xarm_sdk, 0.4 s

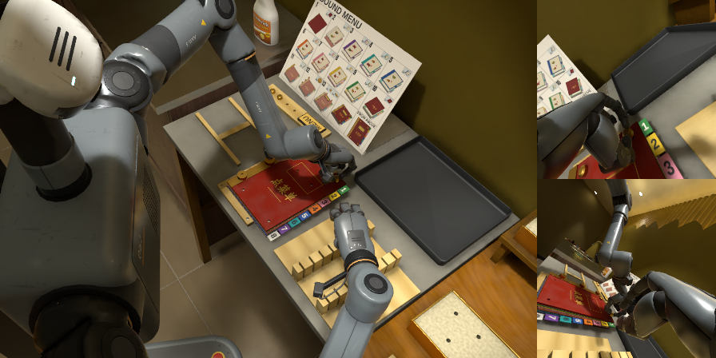R 482 137 152, 5 64 -77, 5 77 64, 12, tips 17 32 123, 25 61 125, 6 61 124, -14 61 121. L 536 344 47, 0 0 -100, -89 -45 0, 4, tips 17 -31 107, 25 -59 109, 6 -44 63, -13 -42 57. Base. Camera 261 -395 1042, 8 61 -79, 99 -13 -1
right.set_servo_cartesian([482.4, 136.7, 152.5, 140.2, 0.3, 176.1])
right.set_gripper_position(108)
right.move_thumb(16.8, 32.4, 123.2)
right.move_index(24.8, 61.2, 124.8)
right.move_middle(5.6, 61.0, 124.4)
right.move_ring(-13.9, 61.4, 120.8)
left.set_servo_cartesian([536.4, 343.5, 46.9, -179.8, -0.2, -63.4])
left.set_gripper_position(37)
left.move_thumb(16.8, -30.9, 107.4)
left.move_index(25.0, -59.0, 109.1)
left.move_middle(5.6, -44.2, 63.3)
left.move_ring(-13.5, -41.9, 57.0)
base.move(0.0, 0.0, 0.0)

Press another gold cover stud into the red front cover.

right.set_servo_cartesian([482.3, 136.9, 152.5, 140.2, 0.3, 176.1])
right.set_gripper_position(107)
right.move_thumb(16.9, 32.3, 123.2)
right.move_index(24.6, 61.8, 124.7)
right.move_middle(5.6, 60.3, 124.4)
right.move_ring(-13.4, 60.7, 120.7)
left.set_servo_cartesian([535.6, 343.7, 39.4, -179.7, -0.8, -63.4])
left.set_gripper_position(0)
left.move_thumb(18.3, -37.9, 105.0)
left.move_index(24.0, -51.0, 104.7)
left.move_middle(5.6, -44.2, 63.2)
left.move_ring(-13.3, -41.7, 57.2)
